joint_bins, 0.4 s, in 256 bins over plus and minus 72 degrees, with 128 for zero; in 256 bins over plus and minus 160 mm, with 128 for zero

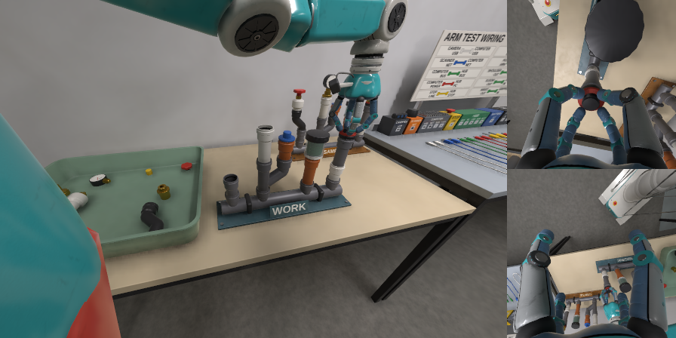R joints 107 40 -79 79 -69 95 152, 487 -99 462, 0 0 -100, 0 100 0, 126, tips 0 -73 123, 72 0 123, 0 72 123, -72 0 123. L joints 77 16 -40 30 57 -92 -42, 628 171 242, 1 -4 -100, -43 90 -4, 28, tips 0 20 121, 22 0 122, 0 -22 122, -21 0 122. Torso joints 522. Base. Head 43 33. Camera 142 61 396, 61 57 -55, 68 -73 0

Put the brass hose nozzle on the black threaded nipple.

128 128 128 128 128 128 128 255 128 128 128 128 128 128 128 128 128 128 128 128 128 131 129 133 128 124 130 99 128 131 128 133 128 128 128 124 129 124 128 129 128 128 128 128 128 128
